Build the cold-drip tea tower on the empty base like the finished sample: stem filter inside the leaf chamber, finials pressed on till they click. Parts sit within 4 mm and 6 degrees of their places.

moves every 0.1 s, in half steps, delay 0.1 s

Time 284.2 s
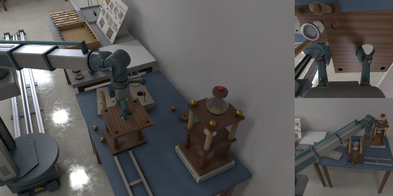C542 R471672433500600500542500409061e448619446

R461464629
R464492631
R465518627
R471542604
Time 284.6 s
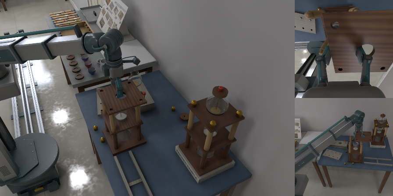C542 R464666455500600499543500409061e441617466

R481552576502498500500
R490540542
R497522519
R499506504
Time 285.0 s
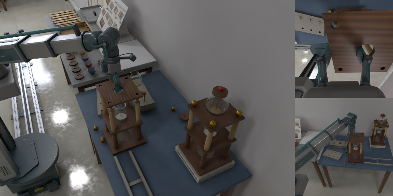C542 R461674467500600500543500410061e438623474

hold
hold
R500510500498502500500
R500520502
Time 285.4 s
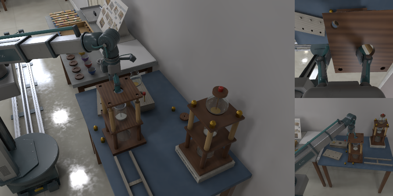C542 R461674467500600501543501410061e438624474

R500534502
R500540500
R500536500
R500528500
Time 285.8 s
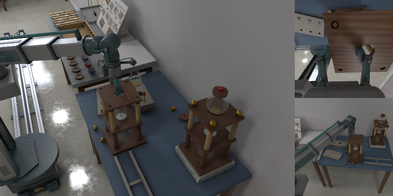C542 R461681468500600500542500409061e438629475

R500518500
hold
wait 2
R500502500500500498515
hold
